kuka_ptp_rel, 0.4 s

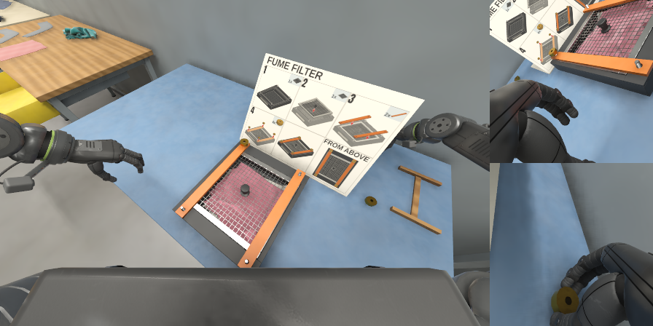R joints 74 78 -88 79 104 -41 -23, 532 -494 14, 0 0 -100, 96 27 0, 26, tips 13 19 104, 20 58 105, 6 59 105, -8 34 56, -18 33 50. L joints 112 102 -104 133 110 -66 -31, 339 300 133, 0 0 -100, -50 86 0, 49, tips 13 -8 105, 20 -70 105, 5 -70 105, -8 -34 55, -18 -33 50. Torso joints 677. Base. Head 0 55. Camera 124 0 486, 57 0 -82, 0 -100 0

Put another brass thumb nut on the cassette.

R: GRIP(6.2)
R: SET_thumb({thumb_x 4.1, thumb_y 35.5, thumb_z -15.2})
R: SET_index({index_x -2.2, index_y -21.5, index_z -5.9})
R: SET_middle({middle_x -1.2, middle_y -19.8, middle_z -7.1})
R: SET_ring({ring_x 0.1, ring_y -0.1, ring_z -2.7})
R: SET_little({little_x -0.3, little_y 0.1, little_z -2.4})
